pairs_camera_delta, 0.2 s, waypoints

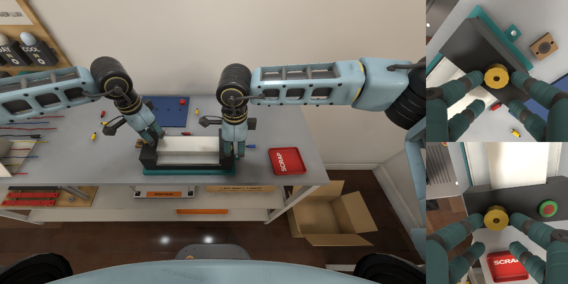R 67 15 533, 10 57 81, 11 -82 56, 27, tips 18 -22 131, 19 21 131, -19 22 131, -19 -22 131. L -194 -21 557, 8 51 86, -71 -57 41, 28, tips 19 22 131, 19 -22 131, -19 -22 131, -19 22 131. Base. Head 0 55. Camera 1360, 0 -57 -82

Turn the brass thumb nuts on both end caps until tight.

R: position x=-1 y=+1 z=-2 rotation rx=-0.1 ry=+3.2 rz=+4.5 grip=-9 thumb thumb_x=+1 thumb_y=+5 thumb_z=-1 index index_x=+0 index_y=-4 index_z=+0 middle middle_x=+0 middle_y=-4 middle_z=+0 ring ring_x=+0 ring_y=+4 ring_z=+0 | L: position x=+1 y=+2 z=-1 rotation rx=-0.1 ry=+2.8 rz=+4.8 grip=-20 thumb thumb_x=+0 thumb_y=-4 thumb_z=+0 index index_x=+0 index_y=+5 index_z=+0 middle middle_x=+0 middle_y=+4 middle_z=+0 ring ring_x=+0 ring_y=-5 ring_z=+0 | base forward=+0 left=+0 turn_left=+0.0
